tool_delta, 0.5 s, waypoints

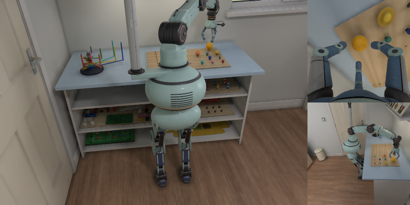R 411 649 1899, -1 100 0, -77 -1 -64, 68, tips 0 -42 147, 36 21 147, -37 21 147. Base. Camera 1536, -3 54 84, 100 5 0

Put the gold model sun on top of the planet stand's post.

R502502546500500500501t500500500i500500500m500500500
